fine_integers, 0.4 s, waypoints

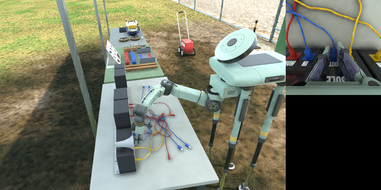R 808 170 884, 15 0 -99, -2 100 0, 19. Base. Camera 820 1087 1808, -7 -85 -53, -99 12 -7
80782,17041,88401,-332,29879,26,1916,0,0,0

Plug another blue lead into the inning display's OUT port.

80401,16934,88899,-163,29843,9,2592,0,0,0
